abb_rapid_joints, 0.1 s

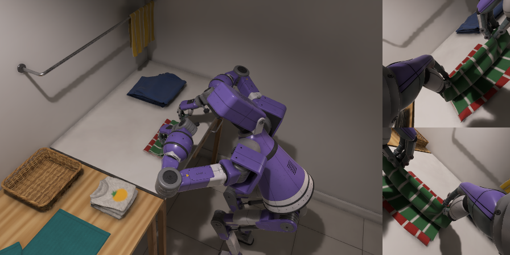R joints 135 53 -85 135 58 -80 70, 491 -100 917, 15 0 -99, 96 25 15, 0, tips 17 48 121, 25 57 126, 4 55 125, -13 50 121. L joints 135 51 -85 135 59 -81 72, 491 93 917, 15 0 -99, -96 25 -14, 0, tips 20 -46 121, 21 -59 126, 3 -51 124, -13 -50 122. Torso joints 265. Base. Camera -20 1036 2032, 27 -67 -69, -90 -42 5
T_ROB_R: MoveAbsJ [134.7,52.6,-85.2,135.4,58.4,-79.9,70.4], vmax, fine, tool0;
T_ROB_R: g_MoveTo 0.0;
T_ROB_R: Set_thumb [16.6,47.9,120.6];
T_ROB_R: Set_index [24.5,57.4,125.6];
T_ROB_R: Set_middle [3.7,55.5,124.9];
T_ROB_R: Set_ring [-12.7,50.0,121.3];
T_ROB_L: MoveAbsJ [134.8,50.7,-85.2,134.7,58.8,-80.8,71.6], vmax, fine, tool0;
T_ROB_L: g_MoveTo 0.0;
T_ROB_L: Set_thumb [20.3,-46.1,121.4];
T_ROB_L: Set_index [21.4,-59.3,126.1];
T_ROB_L: Set_middle [3.3,-50.9,123.6];
T_ROB_L: Set_ring [-12.7,-49.7,121.8];
Set_torso [265.4];
Set_base [0.0,0.0,0.0];

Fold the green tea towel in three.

T_ROB_R: MoveAbsJ [132.8,53.2,-86.3,137.7,55.3,-79.8,72.1], vmax, fine, tool0;
T_ROB_R: Set_thumb [19.1,71.1,107.5];
T_ROB_R: Set_index [19.5,36.0,115.5];
T_ROB_R: Set_middle [5.0,45.8,119.9];
T_ROB_L: MoveAbsJ [134.2,51.4,-87.8,137.1,55.6,-79.9,73.7], vmax, fine, tool0;
T_ROB_L: Set_thumb [19.5,-71.6,107.2];
T_ROB_L: Set_index [19.4,-34.7,115.1];
T_ROB_L: Set_middle [4.5,-45.5,120.2];
T_ROB_L: Set_ring [-12.7,-50.1,121.8];
